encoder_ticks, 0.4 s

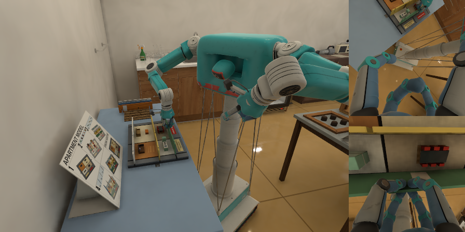R joints 45 46 -72 110 -120 85 56, 337 -216 89, -8 -7 -99, -96 -27 10, 8, tips 0 -11 122, 11 0 122, 0 10 122, -10 0 123. L joints 58 65 -39 80 -59 99 -77, 462 302 395, -22 -61 -76, -25 -72 65, 72, tips 0 102 102, 33 0 123, 0 17 79, -33 0 123. Torso joints 576. Base. Camera 966 589 681, -57 -68 -46, -76 66 -2
2558,2575,1230,3295,681,3012,2682,8,0,-11,122,11,0,122,0,10,122,-10,0,123,2714,2786,1599,2961,1380,3169,1166,72,0,102,102,33,0,123,0,17,79,-33,0,123,576,0,0,2048

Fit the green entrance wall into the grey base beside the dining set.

2556,2570,1226,3295,674,3013,2687,0,0,-5,119,3,-2,118,1,2,118,-2,-2,119,2713,2787,1599,2962,1380,3169,1166,72,0,102,102,33,0,123,0,17,79,-33,0,123,576,0,0,2048
